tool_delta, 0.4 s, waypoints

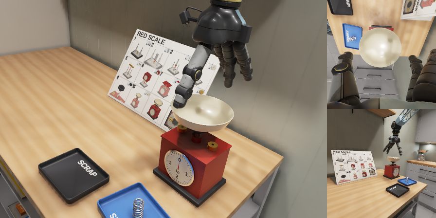R 123 239 543, -1 100 0, 71 1 71, 152, tips 0 -93 176, 30 125 157, 0 90 178, -30 125 157. Camera 514, 5 49 87, 100 -9 0

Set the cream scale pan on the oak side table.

R501497538500500498500t500502500i500500500m500499500r500500500
